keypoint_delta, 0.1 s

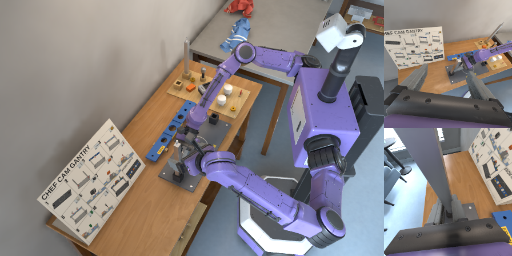R -44 1174 762, -36 59 -73, -90 0 44, 21. L -12 863 587, -46 64 61, 80 0 60, 94. Camera 1269, 1 78 63, 100 -1 0

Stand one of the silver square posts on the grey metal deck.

R501512500491499504509499495 L501500500499499501499499500
